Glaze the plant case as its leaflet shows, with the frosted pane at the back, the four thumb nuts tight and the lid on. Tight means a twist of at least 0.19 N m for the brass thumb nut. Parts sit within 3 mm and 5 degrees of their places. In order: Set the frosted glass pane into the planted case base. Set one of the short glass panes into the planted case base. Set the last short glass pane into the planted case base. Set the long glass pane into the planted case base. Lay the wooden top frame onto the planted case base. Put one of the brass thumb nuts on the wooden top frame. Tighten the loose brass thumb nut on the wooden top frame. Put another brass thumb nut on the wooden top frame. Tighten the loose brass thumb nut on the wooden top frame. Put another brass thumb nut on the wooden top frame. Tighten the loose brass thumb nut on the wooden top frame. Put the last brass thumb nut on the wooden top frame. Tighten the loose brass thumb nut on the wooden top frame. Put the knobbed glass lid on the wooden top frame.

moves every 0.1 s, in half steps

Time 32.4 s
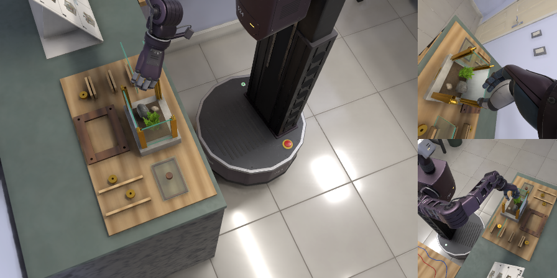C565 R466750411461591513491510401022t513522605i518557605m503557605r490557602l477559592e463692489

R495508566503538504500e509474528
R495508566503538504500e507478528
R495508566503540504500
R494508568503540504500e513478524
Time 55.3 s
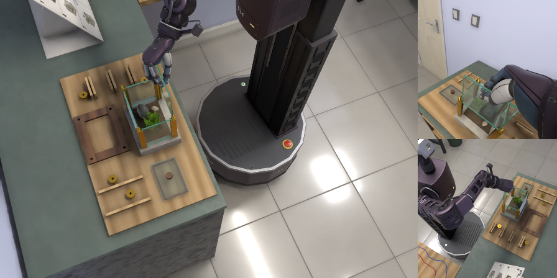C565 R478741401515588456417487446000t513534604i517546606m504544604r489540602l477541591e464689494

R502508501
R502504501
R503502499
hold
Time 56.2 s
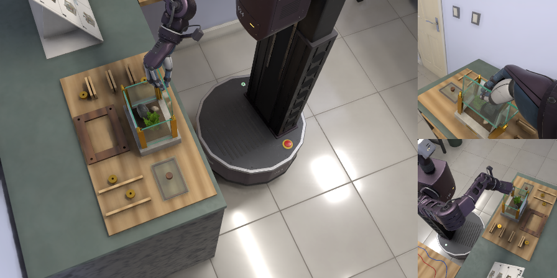C565 R478747402515588456417487446000t513534604i517546606m504544604r489540602l477541591e462692492

R501566498e480542482
R502568501497500501500e481548480
R502566501e483548481
R503556499e488540483
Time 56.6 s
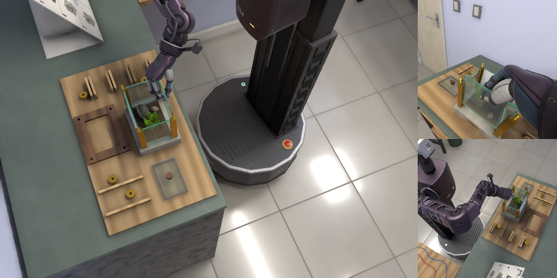C565 R478761402515588455417486445000t513534604i517546606m504544604r489540602l477541591e458701488

R503542499
R503522499
hold
hold
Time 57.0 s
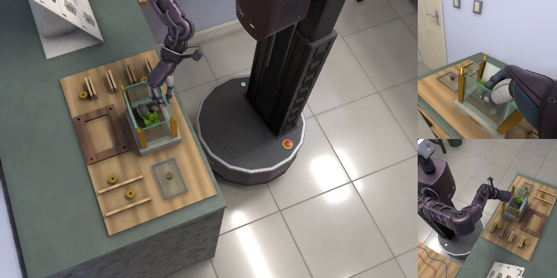C565 R478767402515588455417486445000t513534605i517546606m504544604r489540602l477541591e457705486

R503500499t500508498i500494498r501498499
Rt500503499i500498499r500499500
Rt500499500i500501500m500501500r500501500l500501500
Rt500497500i500503500m500504500r500504500l500503500
Rt500495500i500505500m500506500r500505500l500505500
Rt500489499i500512499m500510500r500518501l499514501
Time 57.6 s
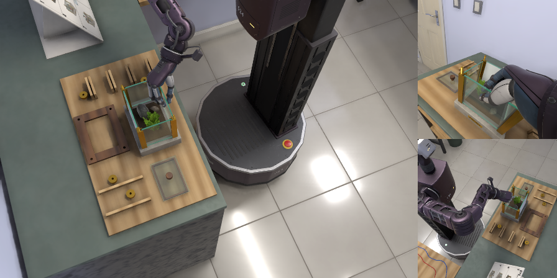C565 R478767402515588455417486445004t513531605i518548606m504547604r489542602l477543591e457705486

Rt500491500i500509500m500509501r500514500l499511501
Ri500505500l500510500
Rl501506500
hold
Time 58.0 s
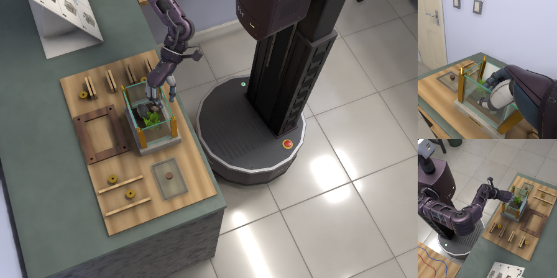C565 R478767401515588455417486445022t513522605i518557606m504556605r489557602l476557592e457705486

hold
Rt499501500
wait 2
R502474501
R503446499
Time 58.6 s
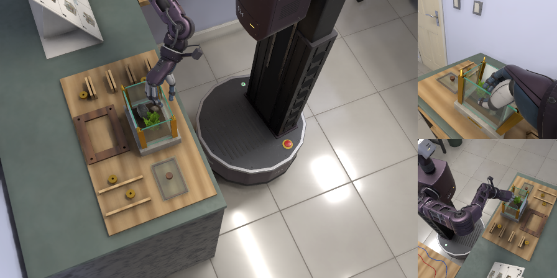C565 R478763402515588455417486445022t512522605i518557606m504557605r489557602l477559592e457704487

R503428499e517448519
R503428499e522444519
R503438499
R503454499
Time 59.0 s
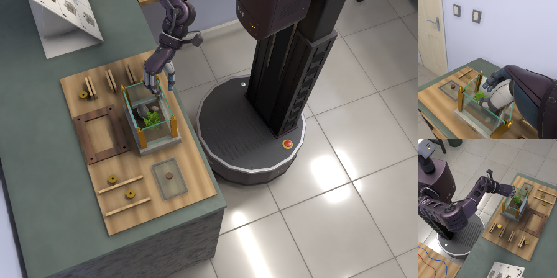C565 R478750402515588455417486445022t512522605i518557606m504557605r489557602l477559592e461694491

R501474498
hold
R503498499
hold
hold
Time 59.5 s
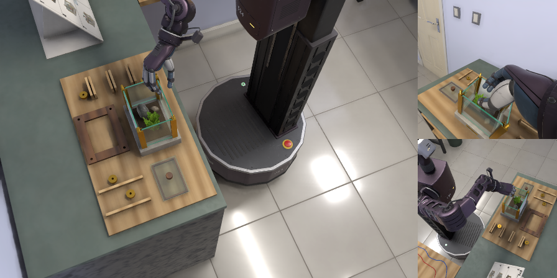C565 R478748402515588455417486445022t512522605i518557606m504557605r489557602l477559592e462692492

B503503503
B511512512
B521525523
B528535532
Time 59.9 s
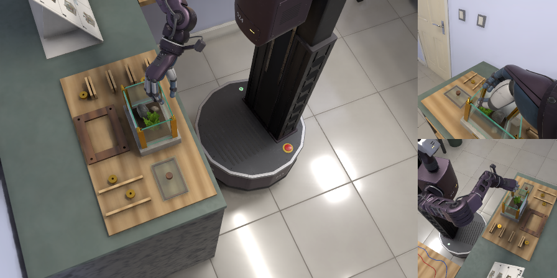C565 R480747390517588455420486442022t512522605i518557606m504557605r489557602l477559592e461692481

B532540537
B532539536
B526532529
B517521519
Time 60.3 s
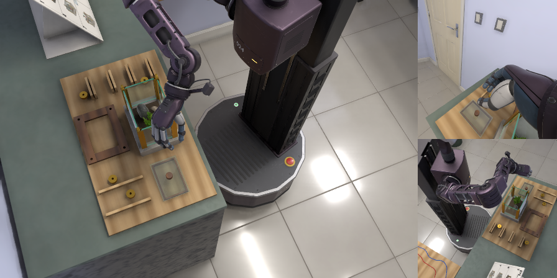C565 R487748361522588458426487434022t512522605i518557606m504557605r489557602l477559592e459692451

hold
hold
hold
hold
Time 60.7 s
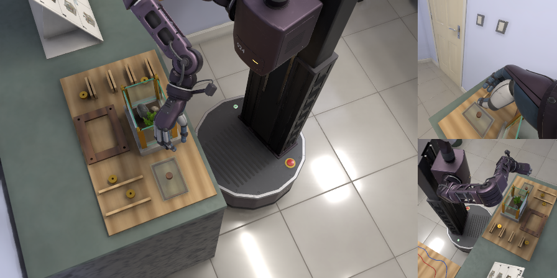C565 R488747361522588457426486434022t512522605i518557606m504557605r489557602l477559592e459692447

hold
hold
hold
hold
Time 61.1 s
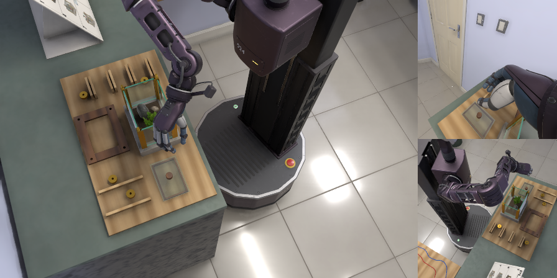C565 R488748360522588458426486434022t512522605i518557606m504557605r489557602l477559592e459692447

Rt500499500
Rt500495501i499506501m500496497r501498499
Rt500484501i498517501m500485485r501487492l501494498
Rt500474500i496527499m501480469r502479477l504481487
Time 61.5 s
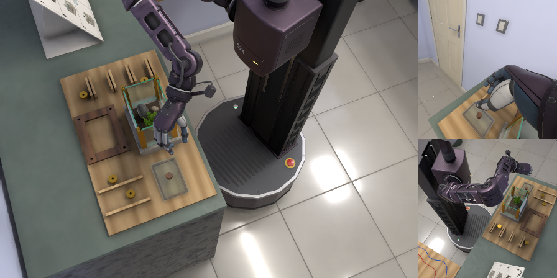C565 R488748360522588458426486434032t512513606i516568607m503546596r490549597l477555591e459692447

Rt500473498i496525497m502485466r502480462l506475472
Rm501497476r502490464l504482463
Rm500499489r501497480l502493474
Rm500500495r500500494l500500486
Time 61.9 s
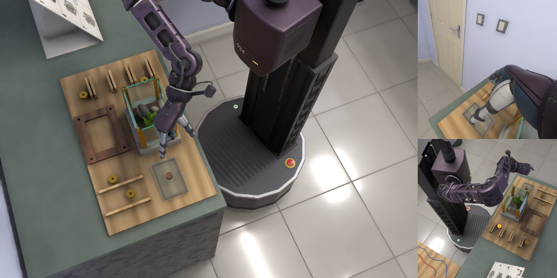C565 R488748360522588458426486434059t512491604i513588604m505537565r492533558l482532554e459692447

Rm500499497r500500498l500500496
Rr500501497l500500497
hold
Rl500500499
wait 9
R503494499500498500500t501501501i500499501
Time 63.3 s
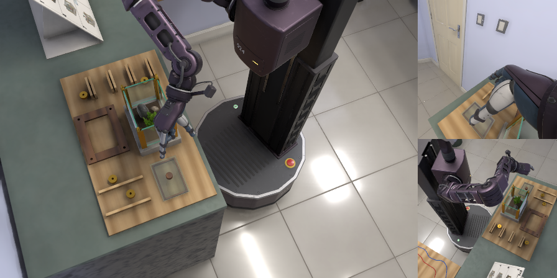C565 R488748360522588458426486434060t512490603i513589604m505536563r492534556l482533550e459692447

R500462500502488504500t501509500i500490498
R496426499505476511500t501514495i500484491
R483404503507468514500t500512494i500488492
R466406508507464514500i500490489
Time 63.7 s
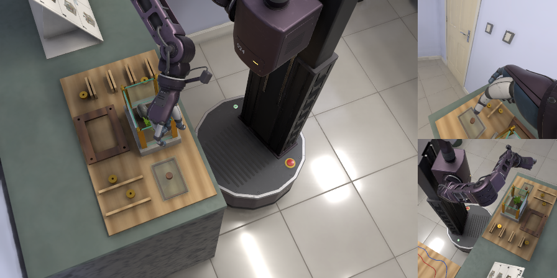C565 R485733361522591465440484422033t516509603i513573597m505536563r492534556l482533550e461686454

R441450513506464513500i500497494
R418500518506462513500i500497496e464536543
R413548519507464514500t498495490i500498499
R421570517506464516500t499501487
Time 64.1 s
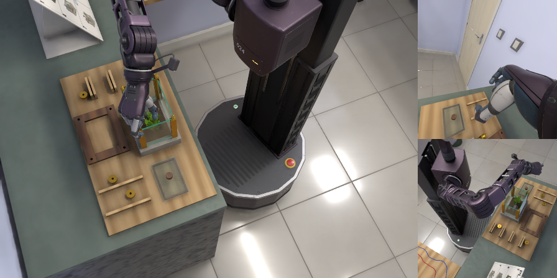C565 R469735365521594475463484408033t513506598i513568592m505536563r492534556l482533550e455692463

R432584515508464517500t499501498i500497499m500500499
R435584514506464516500t500504500i501494499m500500498r500500498l500501498
R437586515506462516500t500503497i500500499m500501500r499500500l500501500
R436586517507462514500t500502495i500502500l500500501
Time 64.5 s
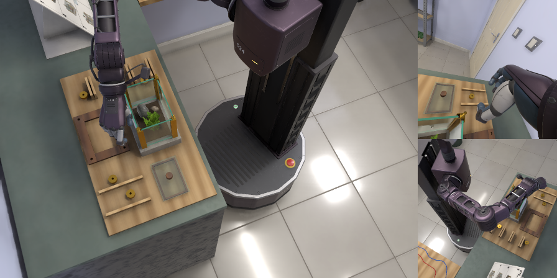C565 R455753369516597484490486402027t513511594i513564591m505537562r492534555l482533549e447708465

R437586515507464514500m500500501r500500501
R437586515506464516500t500499499i500501500e488568489
R440588515506464516500t500501500i500497500m500500499r500500499l500500499e494560484
R443588513506464516500t501502499i500500501m500500499r499500500l501500500
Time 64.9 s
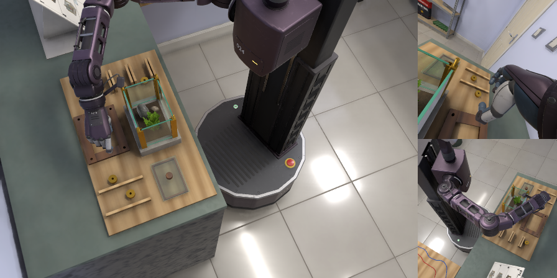C565 R441771372509599492517491402028t513511591i513565591m505537562r492534555l482533550e444723463

R457594510508464517500t500502499i500498500r500500499
R471600507506466516500i500502500m500500501r500500501
R486588503504476512500i500501500
R497568501503488507500
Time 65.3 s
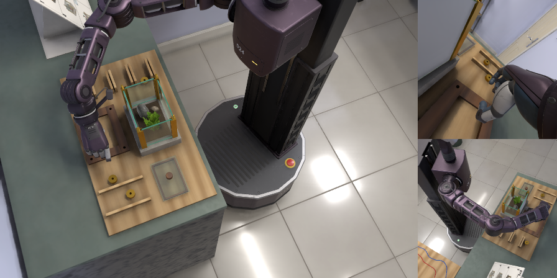C565 R435790373502600497537497407027t513512590i513566591m505537563r492534556l483533550e445736457

R503536499
hold
hold
R502498501
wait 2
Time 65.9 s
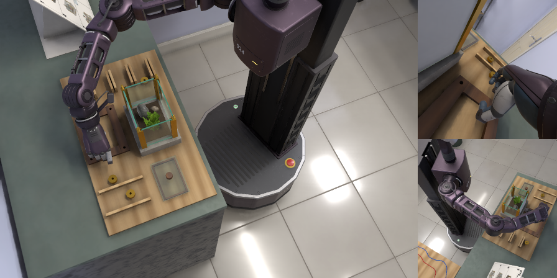C565 R435794374501600498538498407027t513512590i513566591m505537563r491534556l483533550e445739456

R502506501
R501514503
R499522502
R500522500e502508494
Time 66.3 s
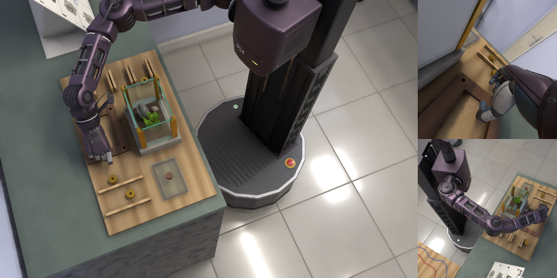C565 R434796374501600498538498407027t513512590i513566591m505537563r491534556l483533550e445741456

R503518499
R503514499
hold
hold
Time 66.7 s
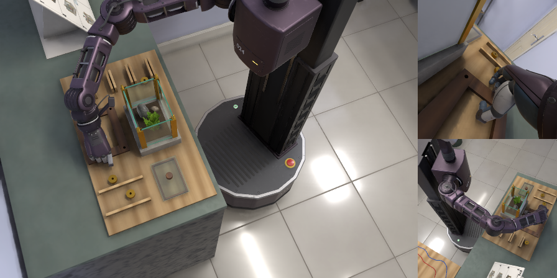C565 R434800374501600498538498407027t513512590i513566591m505537563r491534556l483533550e446742455

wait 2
R503500499
R503502499
R503504499
R503504499
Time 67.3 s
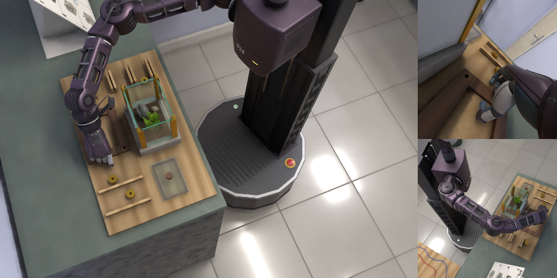C565 R434800374501600498538498407027t513512590i513566591m505537563r491534556l483533550e446742455

hold
R503498499
hold
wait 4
Rt500502500i500496500
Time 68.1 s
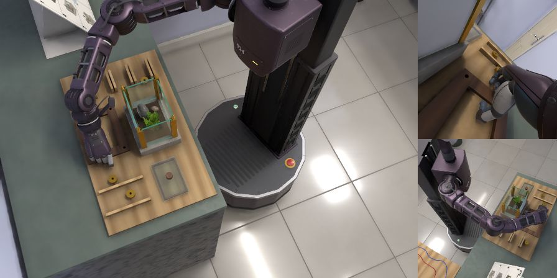C565 R434800374501600498538498407027t513512590i513566591m505537563r491534556l483533550e446742455

Rt501504500i501495500
Rt501504500i501495500
Rt501503500i501495500
Ri500495500
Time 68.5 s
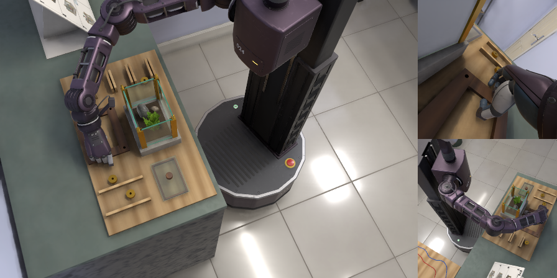C565 R434800374501600498538498407020t514516590i514561592m505537563r491534556l483533550e446742455

Rt500501500i500495500
Rt500502500i500495500
Rt501504500i501495500
Rt501505500i501495500
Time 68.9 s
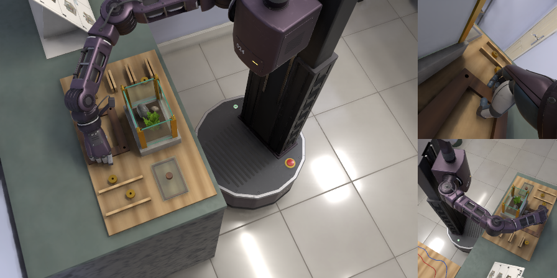C565 R434800374501600498538498407015t514518591i514555592m505537563r491534556l483533550e446742455

R502500501t500501500i500499500
Rt500503499i501496498m500500499r500500499l500500499
R504502501t500507497i501493496m500500497r500500497l500500498
R503502499t500508497i501491495
R503502499m500500497l501500498
Ri502491496m500500497r500500498l501500498
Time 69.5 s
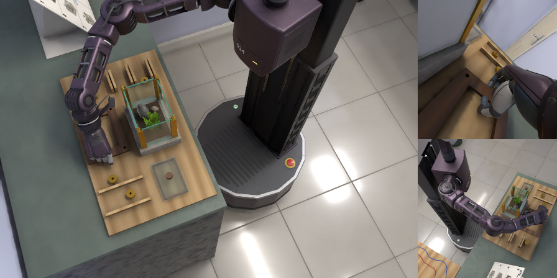C565 R434800374501600498538498407013t514521591i514555592m505537560r492534553l482533548e446742455

Rr500500498
Rm500500497r500500498l500500498
hold
Ri501491496m500500497r500500498l500500498
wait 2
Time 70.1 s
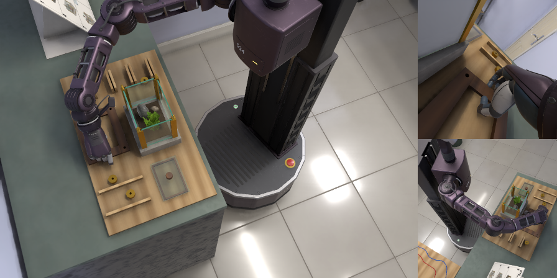C565 R434800374501600498537498407012t514521591i515555592m505537555r492533550l482533545e446742455

R503490499m500501498r500501498l500501499
R501478498
R494458494
R489446491
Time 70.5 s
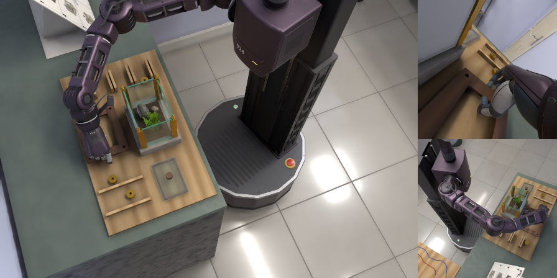C565 R434796374501600498538498407013t514521591i515555592m505538553r492534548l482534544e446740455

R491432492r500501499l500501499
R498426496
R503422499e497456505
R504420501502500501500e499454502
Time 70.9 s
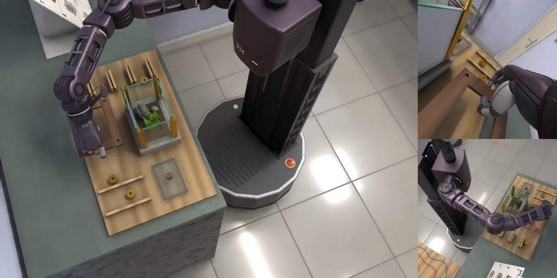C565 R432784373501600498537498407013t514521591i515555592m505538553r492535548l482535543e445733455

R503422499e502458501
R502424501r499501499e503458499
R503422499
R506422502502500501500
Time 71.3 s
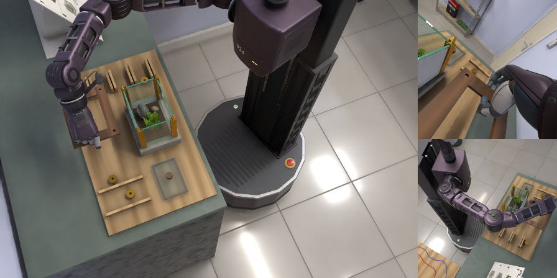C565 R432766373501600498537498407013t514521591i515555592m505538553r491536547l482535543e446724455

R516426501
R528432505
R548448508
R563466513
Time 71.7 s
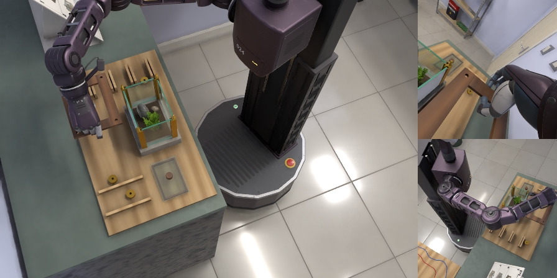C565 R437752374500600499537499407013t514521591i515555592m505538553r491536547l482535543e446717457

R572480515503500499500e500472529
R577488515
R578492513
R578494513502500501500
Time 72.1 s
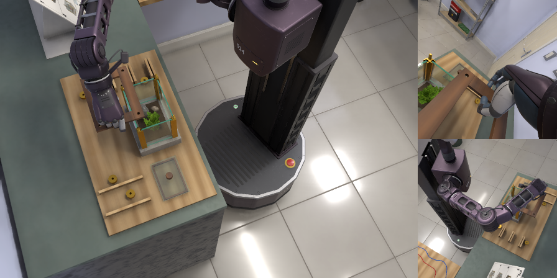C565 R452750377500600500537500407013t514521591i515555592m505538553r491536547l482535543e446713463

R578492513
R577498515
R570514513e503486509
R560534511e501494506
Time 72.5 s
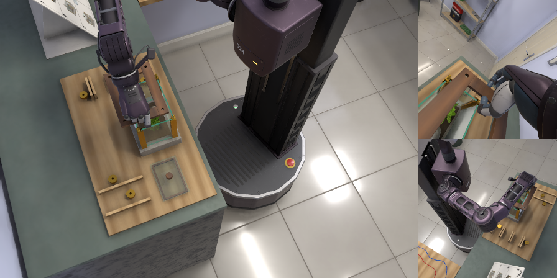C565 R467750380499600500537500407013t514521591i515555592m505538553r491536547l482535543e447709466

R539540507
R519540503501500498500
R507524500
hold
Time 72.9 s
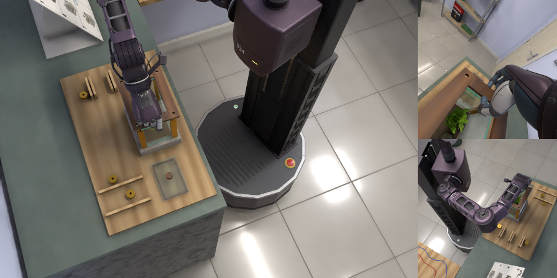C565 R472758381500600500537500407013t514521591i515555592m505538553r491536547l482535543e446711466

R503500499
hold
hold
R503500499501500498500
R503504499502498497500
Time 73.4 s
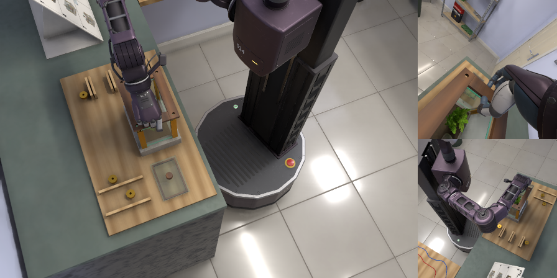C565 R472758381500600500537500407013t514521591i515555592m505538553r491536547l482535543e446711466

R503508499502496497500
R503510499
R503510499501500498500
R503512499
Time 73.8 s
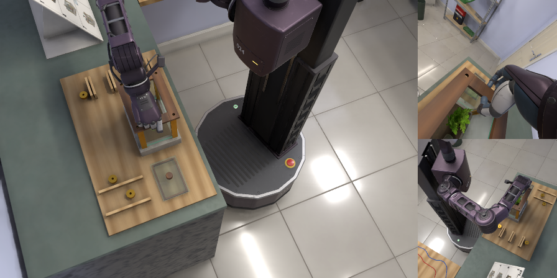C565 R472760381502600501539500408013t514521591i515555592m505538553r491536547l482535543e446713465

R503512499500500500500
R503510499
R502510501
R502510501
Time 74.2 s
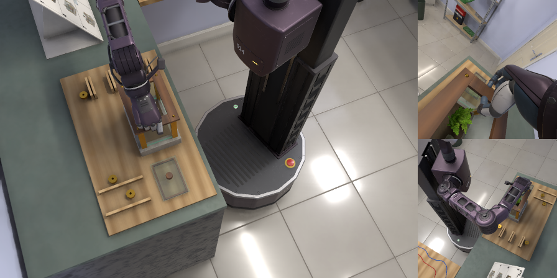C565 R472762381503600501539500408013t514521591i515555592m505538553r491536547l482535543e445714465

R503510499
R503508499
hold
R503498499
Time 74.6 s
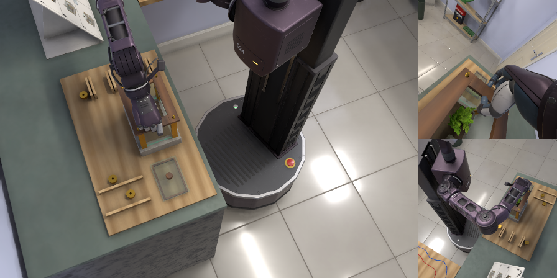C565 R472764381503600501539500408013t514521591i515555592m505538553r491536547l482535543e445715465

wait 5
R503500499t499505497i501493497
Rt500502499i501497499
Rt500499500i500501500
Rt500497500i500503500
Rt499494501i499505500
Rt497490500i498511499m500499504r500500501l500499503
Rt499494499i499508499m500498506r500498505
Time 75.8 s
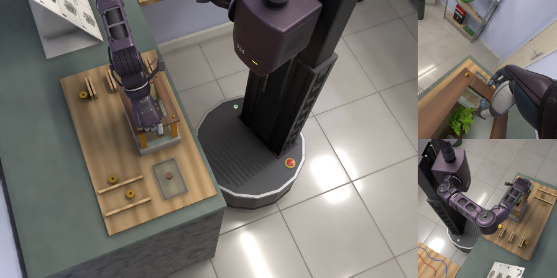C565 R472764381503600501539500408022t513515592i514561592m505537553r491536547l482535543e445715465

Rt500498499m500499506r500499504l501498505
Rm500500505r501498504
Rm500501504r501498503l500500502
Ri500499500m500500503r500499503l500500501
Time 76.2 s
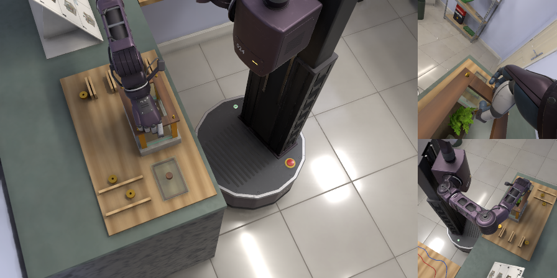C565 R472764381503600501539500408026t513513591i513566591m505536561r492533552l482533548e445715465

Rl500500502
Rr500501502
hold
Ri500501502
Rt501497506i499505508
Rt501490512i498514513
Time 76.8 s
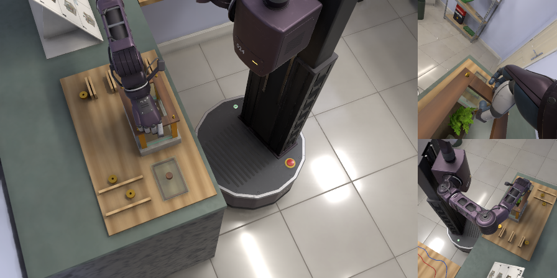C565 R472764381503600501539500408027t513512592i513567594m505536562r492534555l482533550e445715465

Rt502482512i500517510
Rt499480507i501516504
Rt500487502i501509500
Rt498494500
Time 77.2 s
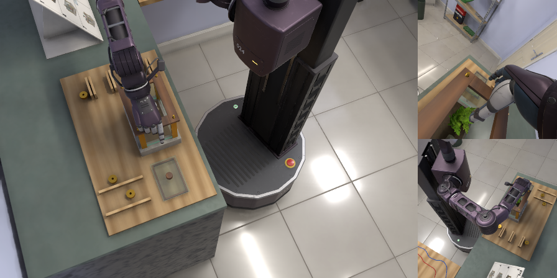C565 R472764381503600501539500408058t514491604i513588604m505536562r492534555l482533550e445715465

Rt499498499i500501500
hold
hold
hold
